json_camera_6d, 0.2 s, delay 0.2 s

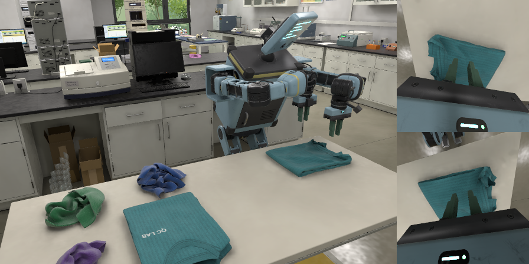R 527 -68 1579, 4 92 38, 93 -17 33, 24. L 607 4 1396, 2 93 38, -93 16 -34, 24. Base. Camera 1516, -3 -93 -37
{"right": {"position": [0.527, -0.068, 1.579], "rotation": [-0.371, -0.340, 0.864, 0.928, -0.172, 0.331], "gripper": 0.024}, "left": {"position": [0.607, 0.004, 1.396], "rotation": [0.371, 0.345, -0.862, -0.928, 0.158, -0.337], "gripper": 0.024}, "base": [0.000, 0.000, 0.000]}

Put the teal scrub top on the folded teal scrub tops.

{"right": {"position": [0.526, -0.068, 1.579], "rotation": [-0.371, -0.340, 0.864, 0.928, -0.173, 0.331], "gripper": 0.024}, "left": {"position": [0.606, 0.004, 1.396], "rotation": [0.371, 0.346, -0.862, -0.928, 0.159, -0.336], "gripper": 0.024}, "base": [0.001, -0.060, -0.003]}
